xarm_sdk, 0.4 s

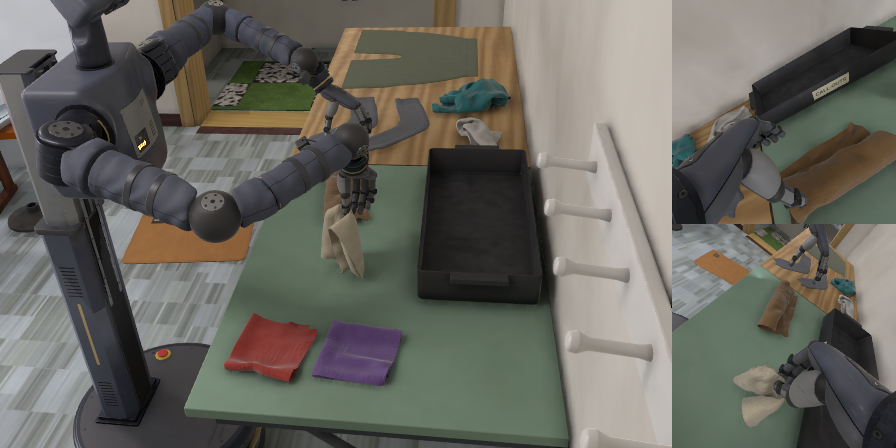R 571 -22 166, -8 -16 -98, 4 99 -16, 0, tips 18 44 123, 21 59 127, 4 55 125, -13 51 122, -28 53 109. L 512 366 152, 2 -21 -98, -100 0 -2, 88, tips 15 5 124, 21 -98 125, 4 -98 125, -13 -99 121, -27 -97 106. Base. Camera 801 -1345 1019, -16 82 -55, 99 15 -6
right.set_servo_cartesian([571.4, -22.1, 165.8, -170.8, -4.4, 177.1])
right.set_gripper_position(0)
right.move_thumb(18.3, 44.1, 123.1)
right.move_index(21.4, 59.0, 126.5)
right.move_middle(4.3, 54.7, 124.7)
right.move_ring(-12.7, 50.5, 121.8)
right.move_little(-28.0, 52.9, 108.9)
left.set_servo_cartesian([512.0, 365.7, 152.3, -178.9, -11.8, -90.0])
left.set_gripper_position(780)
left.move_thumb(14.9, 4.9, 124.4)
left.move_index(21.4, -98.1, 125.4)
left.move_middle(3.6, -98.2, 125.3)
left.move_ring(-12.9, -99.0, 121.1)
left.move_little(-27.4, -96.9, 106.1)
base.move(0.0, 0.0, 0.0)

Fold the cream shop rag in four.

right.set_servo_cartesian([603.3, 30.4, 163.9, -175.8, -2.2, 177.8])
right.move_thumb(16.0, 48.7, 121.8)
right.move_index(20.6, 49.9, 123.7)
right.move_middle(4.7, 52.9, 124.2)
right.move_little(-27.0, 51.9, 108.9)
left.set_servo_cartesian([512.1, 365.9, 152.2, -178.9, -11.9, -90.0])
left.set_gripper_position(778)
left.move_thumb(15.0, 4.4, 124.5)
left.move_index(21.4, -98.1, 125.5)
left.move_middle(3.6, -98.4, 125.3)
left.move_ring(-12.9, -99.1, 121.1)
left.move_little(-28.2, -98.3, 105.3)
base.move(-0.1, 0.0, 0.0)
